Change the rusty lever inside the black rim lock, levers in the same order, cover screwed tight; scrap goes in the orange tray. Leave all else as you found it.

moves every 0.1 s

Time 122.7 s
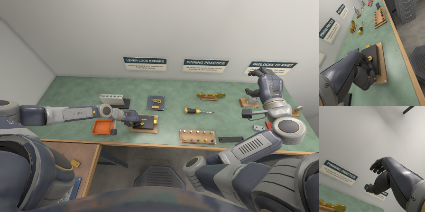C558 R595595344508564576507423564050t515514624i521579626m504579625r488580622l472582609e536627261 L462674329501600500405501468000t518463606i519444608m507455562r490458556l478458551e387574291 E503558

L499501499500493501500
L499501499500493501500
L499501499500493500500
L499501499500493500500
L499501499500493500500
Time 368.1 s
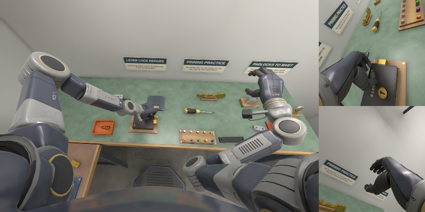C558 R595595344508564576507423564050t515514624i521579626m504579625r488580622l472582609e536627261 L485675343501600500422501437006t517468607i518437608m506457574r490460566l479461559e417561319 E503558

L499500499501460500500i500501500e502516499
L499500498500452500500e489540488
L499500497500447500500e483564475
L498500497499445501500e499568475
L499500498499444500500t501500500e520556484
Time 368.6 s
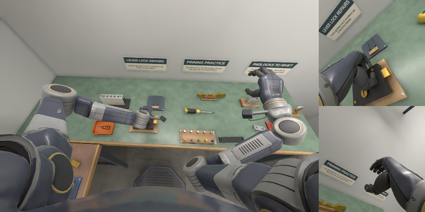C558 R595594344508564576507423564050t515514624i521579626m504579625r488580622l472582609e537627261 L484675342500600499505499400006t517468607i518438608m506457574r490460566l479461559e415584312 E503558

L501500499500443500500
L501500499501443500500e541538492
L501500499501443500500t500495500i501505500
L500500499500444501500e544523495
L499500497500455501500i501505500
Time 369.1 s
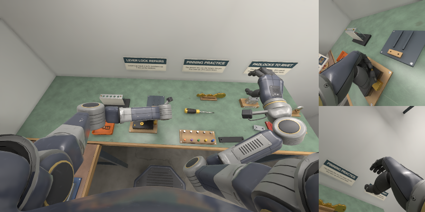C558 R595595344508564576507423564050t515514624i521579626m504579625r488580622l472582609e536627261 L484675341500600500589500454000t518464607i519442608m506457574r490460566l479461559e435603308 E503558

L500500498500477500500i500505500
L500500499500494500500i499500500
Lt500498500
Lt500500498i500503498m500499499r500500499
Lt500499498i501505498m500500498r500500497l500499498
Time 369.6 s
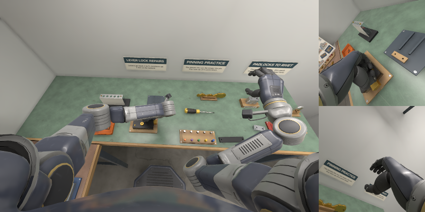C558 R595594344508564576507423564050t515514624i521579626m504579625r488580622l472582609e537627261 L484675341500600500594500465000t518463606i518443608m506456574r490460566l479461559e440605307 E503558

L499500500501517500500t500498498i501506498m500500497e488495502
L499500501501540500500m500500497r500500497l500500498
L500500500500553500500m500500497l500500498e461481505
L500500500500556500500r499499498e458472507
L500500500500557500500m500500498e459466507
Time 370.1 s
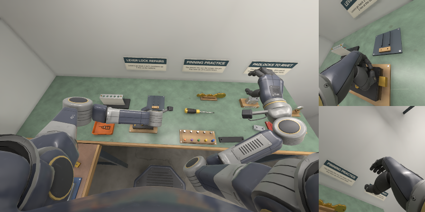C558 R595595344508564576507423564050t515514624i521579626m504579625r488580622l472582609e537627261 L484675342500600501540500408000t518464606i519445608m506457569r490459562l478460556e425597309 E503558

L500500499500556500500t501496498i501505498r500499498l501499499e463461507
L500501499500556500500t500495497i501506497m500499498r500499498l501499498
L500501499500556500500
L500500499500556500500t500493497i501507496m500500498r500499498l500500498
L501500499500556500500i502508496m500500498
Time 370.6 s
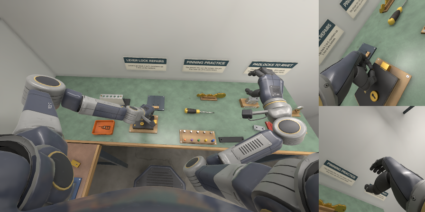C558 R595594344508564576507423564050t515514624i521579626m504579625r488580622l472582609e537627261 L484675343500600501440500420000t518463605i519444608m507456567r490458559l479459553e410575313 E503558

L502500499500556500500
L502500499500556500500t500492496i502510495m500499498r500499498l500499499
L502500498500556499500e525487514
Re498499504 L502500499500556499500e520506508
L502500499500556500500i501510494m500500498r500500499l500500499e517524504
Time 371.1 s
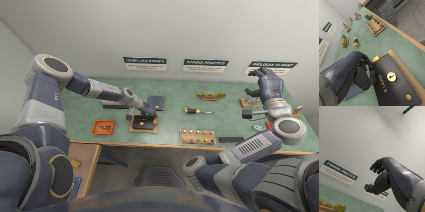C558 R595594344508564576507423564050t515514624i521579626m504579625r488580622l472582609e536626261 L485675342501600501401501514000t518464606i520445608m506455564r490457557l478458552e419563320 E503558

L502500499500556501500e519536501
L501501499500555501500e532533504
L500501499500555501500e545524506
L500501498500555501500
L500501498500555501500
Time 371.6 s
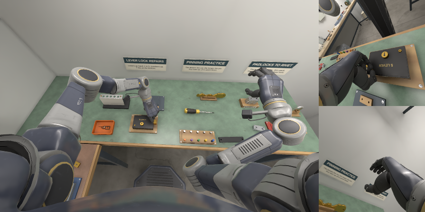C558 R595595344508564576507423564050t515514624i521579626m504579625r488580622l472582609e536627261 L485675342500600501462499593000t519464606i519445608m507455563r490457557l478459551e437576323 E503558

L500501498500556500500e554511500
L500501498500556500500t500492496i502509495
L500501498500556500500t500496498i501504498
L500501498500555500500t500501500i499500500e528500497
L501500498500539500500t500502500i499498500
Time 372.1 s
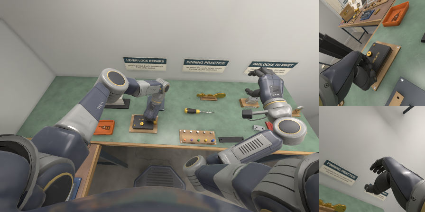C558 R595594344508564576507423564050t515514624i521579626m504579625r488580622l472582609e536626261 L485675341500600500559500581000t519465606i519445608m507455563r490457557l478459551e458577322 E503558

L501500498500517500500t500503501i500496500
Lt500505501i500495500
Lt499502500i499495500m500501502r500501502l500500501
Lt500501499i499495500
L500498499i499496500
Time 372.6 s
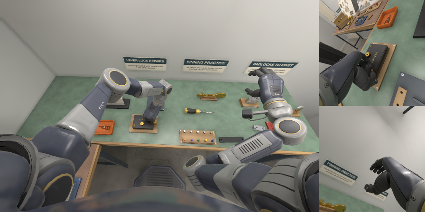C558 R595594344508564576507423564050t515514624i521579626m504579625r488580622l472582609e536626261 L485675341500600500565500576006t519468606i518438608m507456564r490458558l478459552e460577322 E503558

L500494499l500501501
L500484499i500499500m500500503r500500502l500500501
L499475499t499500501i500501500m500500506l500500503
L498473499500497500500i500502500m500500506l501501505
L496476498500492500500m500500506r500500502
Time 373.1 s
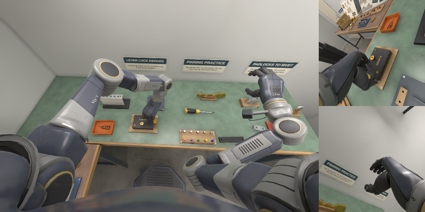C558 R595594344508564576507423564050t515514624i521579626m504579625r488580622l472582609e536627261 L485664341500600500562500578006t518468607i518437608m507456571r490458560l478460557e456570324 E503558

L492483498500483500500m500500502l500500502
L486489499500472500500m500500502r500500502l500500502
L482491499500462500500m500500502r500500502l501501502
L479490499500456500500
L478490499500453499500r499500502
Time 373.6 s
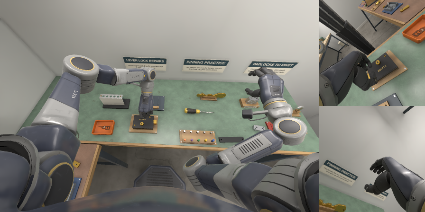C558 R595594344508564576507423564050t515514624i521579626m504579625r488580622l472582609e536626261 L476658341500600500503500600006t518468607i518438608m507457574r490458563l479461559e438567325 E503558

L478490498500452499500
L478490498500452500500r500501501
L478489498500452500500r500501501
L479489498500452500500
L479490499500452499500r500501501
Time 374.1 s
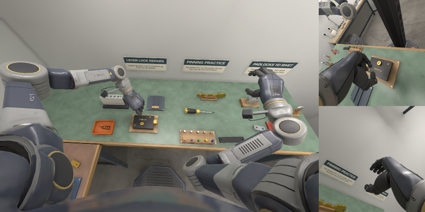C558 R595594344508564576507423564050t515514624i521579626m504579625r488580622l472582609e537627261 L465653341500600500423499563006t518468607i518438608m507457574r490459565l479461560e407563313 E503558

L479490499500452499500
L479489498500452500500
L479489498500453500500
L479490499500453500500
L480490499500454499500
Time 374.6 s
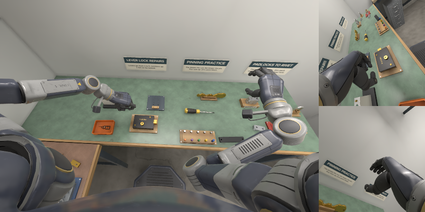C558 R595594344508564576507423564050t515514624i521579626m504579625r488580622l472582609e537627262 L453648341500600500402500479006t518468607i518438608m507457574r490460566l479461560e387552294 E503558

L481488500501458499500
L481484501504464497500
L480478503508471495500
L477470504513475493500
L474463505517478491500
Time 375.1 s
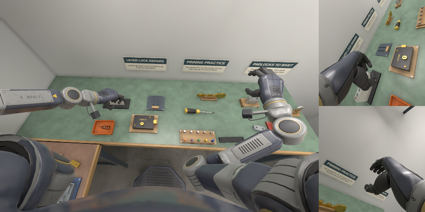C558 R595594344508564576507423564050t515514624i521579626m504579625r488580622l472582609e536626261 L442635343506599516432516428006t518468607i518438608m507457574r490460566l479461560e380538278 E503558

L472459506520479490500
L471457507521479490500
L472456508521478490500
L473456508521478490500e499532444
L473456508521479490500e505534453
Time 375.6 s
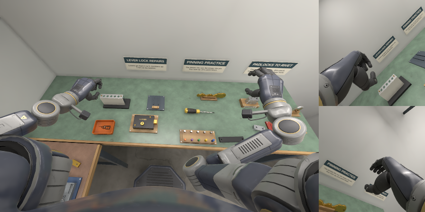C558 R595595344508564576507423564050t515514624i521579626m504579625r488580622l472582609e537627262 L426612349509583555471555422006t518468607i518438608m507457574r490460566l479461560e374551243 E503558

L474458508521479491500e507536463
L478464507518481492500
L482471506514485493500
L488481504510491496500
L495490501505495498500
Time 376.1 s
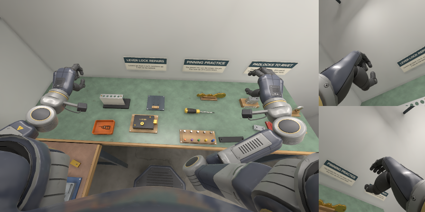C558 R595594344508564576507423564050t515514624i521579626m504579625r488580622l472582609e537626262 L415595353501565576499576435006t518468607i518438608m507457574r490460566l479461560e377565230 E503558

L499496500502498499500
L501498499
hold
L501499499
hold
B499498505
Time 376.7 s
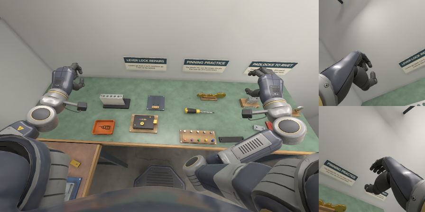C558 R595594344508564576507423564050t515514624i521579626m504579625r488580622l472582609e537626262 L415595353500564577500577436006t518468607i518438608m507457574r490460566l479461560e378566230 E503558

B498492516
B496485530
B495478543
B493472554
B492467562
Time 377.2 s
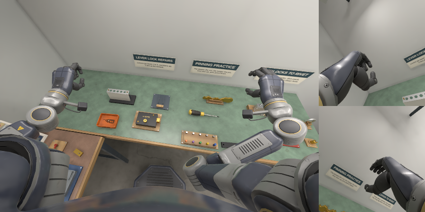C558 R596594344508564576507423564050t515514624i521579626m504579625r488580622l472582609e538627262 L416595353500564577500577436006t518468607i518438608m507457574r490460566l479461560e378566230 E503558

B492464568
B492463572
B492463573
B492464571
B493467565
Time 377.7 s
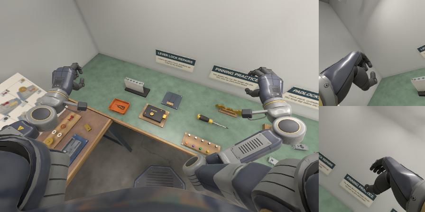C558 R595594344508564576507423564050t515514624i521579626m504579625r488580622l472582609e537626262 L415595353500564577500577436006t518468607i518438608m507457574r490460566l479461560e377566230 E503558

B494471556
B494477546
B495483534
B497490520
hold
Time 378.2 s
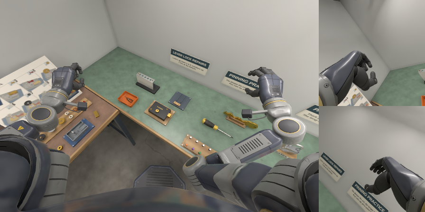C558 R595595344508564576507423564050t515514624i521579626m504579625r488580622l472582609e536626263 L415595353500564577500577436006t518468607i518438608m507457574r490460566l479461560e377566231 E503558

hold
B500500500
R500502499 L500502499
R502509498e500509500 L502507498e500509500
R503517497e500518501 L502515497e500517500
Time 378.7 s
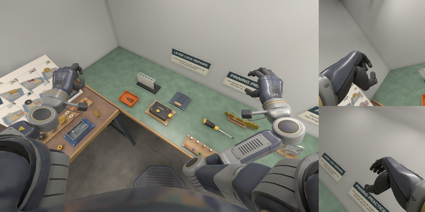C558 R595595344508564576507423564050t515514624i521579626m504579625r488580622l472582609e537627261 L415595353500564577500577436006t518468607i518438608m507457574r490460566l479461560e378567230 E503558

R501523498e500522499 L501522498e500523500
R500526499e499522493 L500526499e502528499
R499524500e500521495 L500524499e501526500
R500521499e500521499 L500521499e500522500
R501519498e500521502 L501518499e499519501
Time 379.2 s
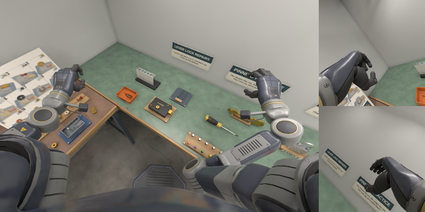C558 R595596344508564576507423564050t515514624i521579626m504579625r488580622l472582609e537627260 L415597353500564577500577436006t518468607i518438608m507457574r490460566l479461560e378569229 E503558

R501520498e500521501 L502519499e499520501
R501520499e500521500 L502520498e500520501
R501519499e500520501 L501519499e500519501
R501515499e500519506 L500514499e498513502
Re500512508 L500507499e498505502
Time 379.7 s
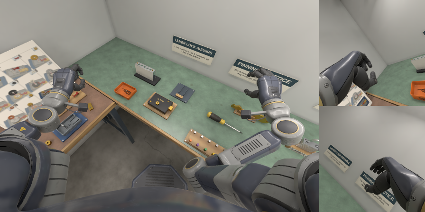C558 R595595344508564576507423564050t515514624i521579626m504579625r488580622l472582609e537627261 L415596353500564577500577436006t518468607i518438608m507457574r490460566l479461560e378568230 E503558

hold
hold
R501501498 L501499498
hold
hold
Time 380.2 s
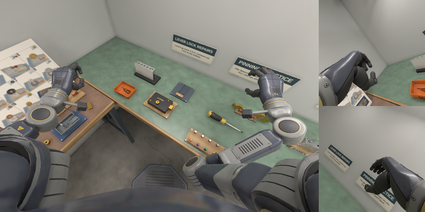C558 R595594344508564576507423564050t515514624i521579626m504579625r488580622l472582609e537627262 L415595353500564577500577436006t518468607i518438608m507457574r490460566l479461560e378566230 E503558

R501500499500499500500
R500501499499498499500
R500502499498493497500
R500503498496487495500
R500504498494481493500e519489545
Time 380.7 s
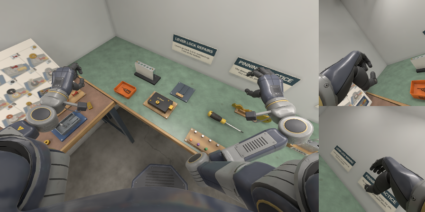C558 R595595344503567574496426567050t515514624i521579626m504579625r488580622l472582609e541626267 L415595353500564577500577436006t518468607i518438608m507457574r490460566l479461560e378566230 E503558

R499504499493475491500e527483553
R499503498492472489500e538483544
R499504497492471489500e545487526
R500505496492474490500e542491513 L501499498
R500504496493478491500e537494504
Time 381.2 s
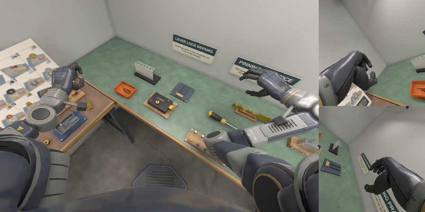C558 R593598343483578560450441563050t515514624i521579626m504579625r488580622l472582609e559619285 L415595353500564577500577436006t518468607i518438608m507457574r490460566l479461560e377566229 E503558

R499503498494480492500e537497494
R498503499494480493500e542499484
R497504499494480493500e545497480
R497504499494480492500e544493481
R497504499494478491500e546485484
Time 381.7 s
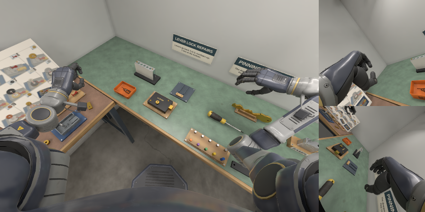C558 R591600342476587542421457544050t515514624i521579626m504579625r488580622l472582609e582616278 L415595353500564577500577436006t518468607i518438608m507457574r490460566l479461560e377566230 E503558

R496504499493475491500e548478487
R495505499492473490500e549470491
R495506499491472489500e547462495
R494507499491471488500e543454501
R494507499491470488500e536449507
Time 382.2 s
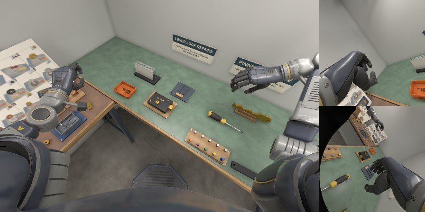C558 R589604341480597516402479502050t515514624i521579626m504579625r488580622l472582609e607599274 L415595353500564577500577436006t518468607i518438608m507457574r490460566l479461560e377566230 E503558

R494506498491471489500e529444514
R493506498491471489500e520441519
R493507498491470488500e509440525
R493507498491470488500e499439529
R493506498491471489500e489443532
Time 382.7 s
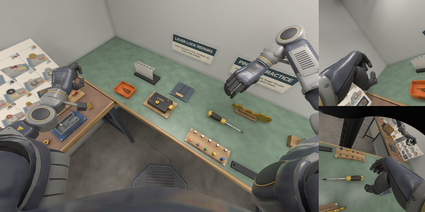C558 R586607340500600493413496450050t515514624i521579626m504579625r488580622l472582609e616566286 L415595353500564577500577436006t518468607i518438608m507457574r490460566l479461560e377566230 E503558

R493507497492472489500e481450533 Le500500502
R494510497493475490500e477464530
R496516497494480492500e479483523
R498527497495486494500e482497518
R499539498497492497500e486509514
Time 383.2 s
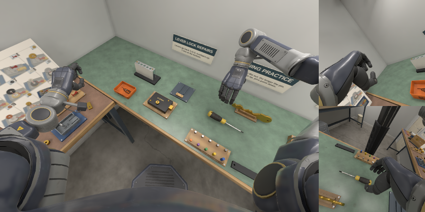C558 R585616339521596484441500420050t515514624i521579626m504579625r488580622l472582609e606551300 L415595353500564577500577436006t518468607i518438608m507457574r490460566l479461560e378566229 E503558

R500545498499497499500e490517511
R501544498
R500533498
R500518499
R500507499
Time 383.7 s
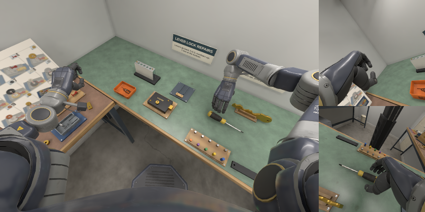C558 R585635338522596484443499418050t515514624i521579626m504579625r488580622l472582609e602560303 L415595353500564577500577436006t518468607i518438608m507457574r490460566l479461560e377566229 E503558

hold
hold
hold
hold
R500500498
R498503495
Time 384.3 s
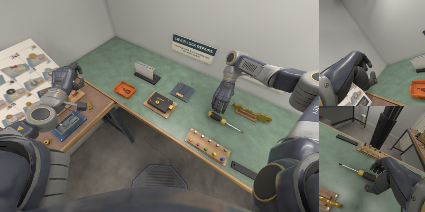C558 R585636338522596484443500418050t515514624i521579626m504579625r488580622l472582609e602560303 L415595353500564577500577436006t518468607i518438608m507457574r490460566l479461560e377566229 E503558

R496507491
R494513485500499500500
R492517481
R494514485
R497509492e501501498
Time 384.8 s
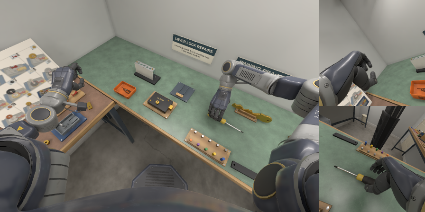C558 R581643331523596484444500417050t515514624i521579626m504579625r488580622l472582609e605563300 L415595353500564577500577436006t518468607i518438608m507457574r490460566l479461560e377566230 E503558

R499509497
R500511499
R500515500
R500516499
R500514499
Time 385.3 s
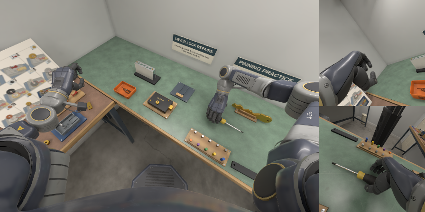C558 R581650331523596484443499418050t515514624i521579626m504579625r488580622l472582609e604567300 L415595353500564577500577436006t518468607i518438608m507457574r490460566l479461560e377566229 E503558

R501511499501500500500
R501507499
R500503499
hold
Rt500504500i500495500m500496500r500496500l500497500
Rt500505500m500495500r500495500l500496500
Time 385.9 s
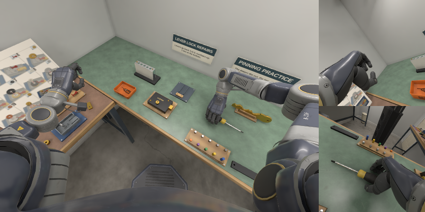C558 R581653331522596484444500417049t515515624i521578626m504579625r488579622l472581609e603569301 L415595353500564577500577436006t518468607i518438608m507457574r490460566l479461560e377566230 E503558

Rt500505500i500494500m500495500l500496500
Rt500505500i500494500m500495500r500495500l500496500
Rt500504500i500494500m500495500r499495500l500496500
Rt500504500i500494500m500495500r499495500l500496500
Rt500504500i500494500m500495500r500495500l500496500
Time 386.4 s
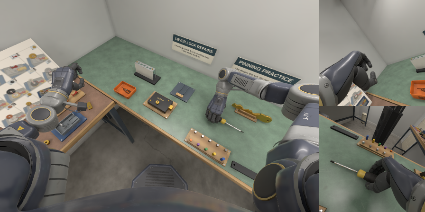C558 R581653331522596484444500417032t515522625i521568626m504570625r487573622l472574609e603569301 L415595353500564577500577436006t518468607i518438608m507457574r490460566l479461560e377566230 E503558

Rt500505500i500494500m500495500r500495500l500495500
Rt501500500i500498500m500495500r500495500l500495500
Rt501508498i500495498m500499499r500491500l500491500
Rt502522494i499489496m500497498r500493500
Rt503535488i499483494m500493497r500497501
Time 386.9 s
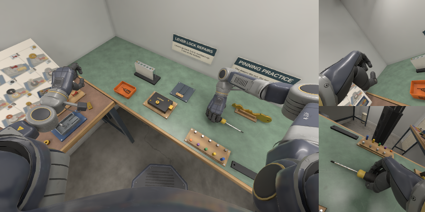C558 R581653331522596485444500417027t515524624i521565625m504567625r488565622l472564609e603569301 L415595353500564577500577436006t518468607i518438608m507457574r490460566l479461560e378566230 E503558

Rt503536486i499481493m500491497r500497499
Ri500479493r500496499
Rm501490497
Ri499478492l501497499
Rt501533487
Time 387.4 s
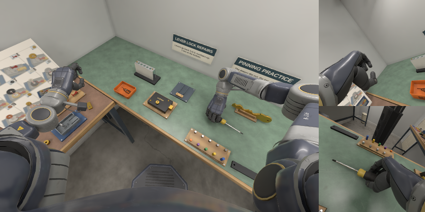C558 R581653331522596485444500417025t517526624i522566626m504567625r487565622l472563609e603569301 L415595353500564577500577436006t518468607i518438608m507457574r490460566l479461560e377566230 E503558

hold
R501498499
R501494499
R500483499e503488500
R500470499e506479498
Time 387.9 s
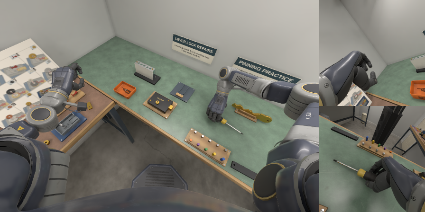C558 R581650331522596485444500417025t517526624i521566626m504566625r487564622l473561609e604567300 L415595353500564577500577436006t518468607i518438608m507457574r490460566l479461560e377566229 E503558

R501457499e508476497
R500448498t500534487r501496498l500499500e509473495
R500445498e507471495
R500446499e504472496
R499454500e501471496
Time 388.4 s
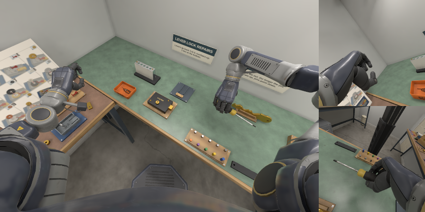C558 R581623331523596485444500417025t517526624i521566626m504566625r488564621l472562609e609552297 L415595353500564577500577436006t518468607i518438608m507457574r490460566l479461560e377566229 E503558

R498464501501501501500t499534486r500497499e498471498
R492472507506503503500e499475496
R485476512511506506500
R478473517516509509500
R473470520521511511500e514495480
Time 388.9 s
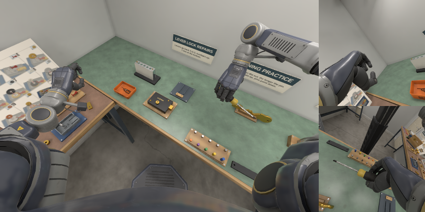C558 R574606337513599499436508423025t516526624i521566626m504566625r487564621l472562609e611540292 L415595353500564577500577436006t518468607i518438608m507457574r490460566l479461560e377566229 E503558

R470468519524513512500e519508476
R470468516526514513500e520515475
R471469513526514514500t498533487m500490496e519512472
R471471510526513514500e517507470
R471475506526513514500e515509470
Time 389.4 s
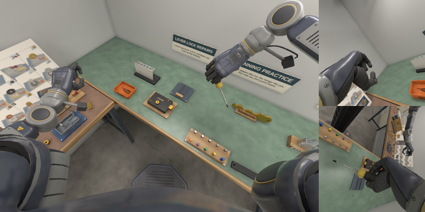C558 R557589348496590544416521449025t515526624i521565626m504566625r487564621l472562609e620544278 L415595353500564577500577436006t518468607i518438608m507457574r490460566l479461560e377566230 E503558

R471478503526513514500e515513468
R470482499526512514500e512516471
R467486497526509515500e509520476
R463492496525501516500e506531486
R461496497522492515500e501547497
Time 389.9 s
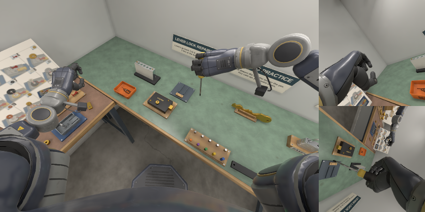C558 R539579350485557581405513473025t515526624i521565626m504566625r487564621l472562609e626553265 L415595353500564577500577436006t518468607i518438608m507457574r490460566l479461560e377566230 E503558

R464501501516481513500e491565512
R470504506511473511500e480568524
R476506509506467507500e474551535
R480505510502463503500e471524547
R482505510501462501500e468504554
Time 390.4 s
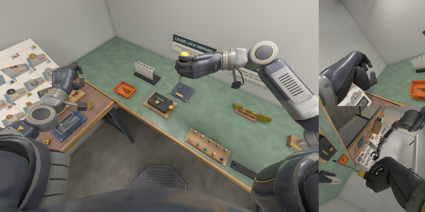C558 R522580353437537568428505431025t515526624i521565626m504566625r487565621l472562609e615580280 L415595353500564577500577436006t518468607i518438608m507457574r490460566l479461560e377566230 E503558

R483504510501464500500
R485502508501470500500e463494548
R489502506500477500500e466495537
R494502503500486499500
R498500501500494499500t497533487m501490496l500499500
